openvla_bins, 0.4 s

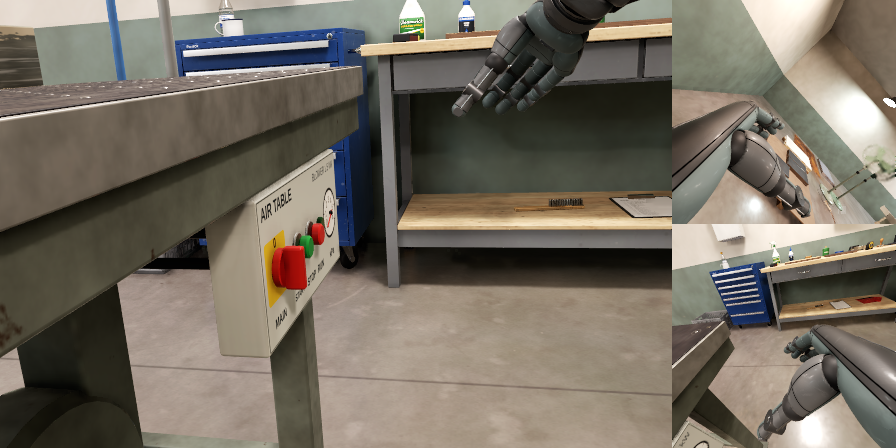R 179 -162 815, -56 66 49, 40 -30 86, 114, tips 18 -13 147, 25 124 148, 5 125 149, -15 125 145, -33 123 122. L 665 120 -448, -88 25 -41, -45 -12 89, 114, tips 18 13 147, 25 -124 148, 5 -124 149, -15 -125 145, -33 -123 122. Camera 864, -6 -97 -25

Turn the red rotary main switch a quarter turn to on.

129 135 130 128 128 128 255 128 128 128 128 128 128 128 128 128 128 128 128 128 128 128 128 135 130 128 128 128 255 128 128 128 128 128 128 128 128 128 128 128 128 128 128 128
